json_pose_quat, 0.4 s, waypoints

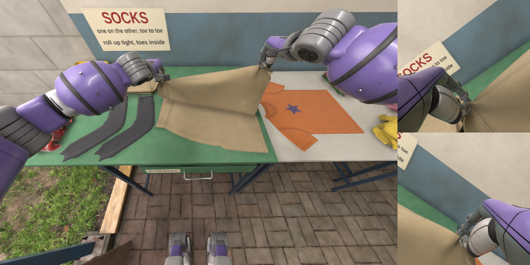R 630 -233 1050, 34 0 -94, 94 1 34, 0, tips 15 51 120, 23 59 126, 3 56 125, -12 51 122. L 677 162 960, 35 0 -94, -94 0 -35, 0, tips 19 -49 121, 24 -61 127, 4 -52 124, -12 -51 122. Base. Head 0 55. Camera 156 0 1309, 57 0 -82, 0 -100 0
{"right": {"position": [0.630, -0.233, 1.050], "rotation": [0.122, 0.694, 0.699, 0.123], "gripper": 0.000, "thumb": [0.015, 0.051, 0.120], "index": [0.023, 0.059, 0.126], "middle": [0.003, 0.056, 0.125], "ring": [-0.012, 0.051, 0.122]}, "left": {"position": [0.677, 0.162, 0.960], "rotation": [0.123, -0.697, 0.695, -0.126], "gripper": 0.000, "thumb": [0.019, -0.049, 0.121], "index": [0.024, -0.061, 0.127], "middle": [0.004, -0.052, 0.124], "ring": [-0.012, -0.051, 0.122]}, "base": [0.000, 0.000, 0.000], "head": [-0.001, 0.961]}

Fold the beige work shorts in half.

{"right": {"position": [0.667, -0.234, 1.070], "rotation": [0.110, 0.695, 0.701, 0.113], "thumb": [0.020, 0.074, 0.105], "index": [0.020, 0.036, 0.115], "middle": [0.004, 0.044, 0.119]}, "left": {"position": [0.694, 0.162, 0.967], "rotation": [0.111, -0.698, 0.698, -0.114], "thumb": [0.020, -0.075, 0.105], "index": [0.019, -0.034, 0.114], "middle": [0.005, -0.046, 0.120], "ring": [-0.012, -0.052, 0.122]}}
